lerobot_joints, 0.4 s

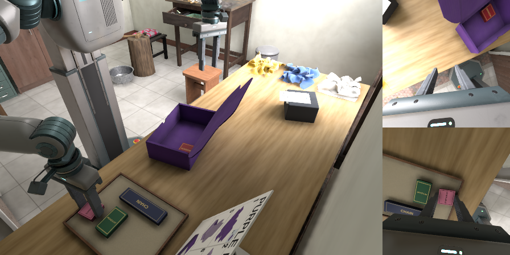R joints 48 72 -64 107 -106 80 -63, 493 -484 26, 0 0 -100, -99 -11 0, 49. L joints 98 44 -103 123 91 -75 56, 504 164 178, 1 -11 -99, -38 -92 9, 56. Torso joints 736. Base. Camera 950 -649 617, -43 64 -63, 85 53 -4
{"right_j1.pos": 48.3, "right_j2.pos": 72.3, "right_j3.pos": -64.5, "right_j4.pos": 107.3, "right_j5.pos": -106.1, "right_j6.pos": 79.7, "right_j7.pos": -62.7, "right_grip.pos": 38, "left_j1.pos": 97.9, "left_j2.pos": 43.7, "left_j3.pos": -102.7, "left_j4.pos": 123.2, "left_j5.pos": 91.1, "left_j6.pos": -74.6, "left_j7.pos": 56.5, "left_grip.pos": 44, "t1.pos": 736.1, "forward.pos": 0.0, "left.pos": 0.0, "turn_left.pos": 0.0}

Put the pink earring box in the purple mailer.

{"right_j1.pos": 49.3, "right_j2.pos": 72.8, "right_j3.pos": -63.8, "right_j4.pos": 108.3, "right_j5.pos": -105.2, "right_j6.pos": 81.2, "right_j7.pos": -62.5, "right_grip.pos": 30, "left_j1.pos": 97.9, "left_j2.pos": 43.7, "left_j3.pos": -102.7, "left_j4.pos": 123.2, "left_j5.pos": 91.1, "left_j6.pos": -74.6, "left_j7.pos": 56.5, "left_grip.pos": 44, "t1.pos": 736.2, "forward.pos": 0.0, "left.pos": 0.0, "turn_left.pos": 0.0}
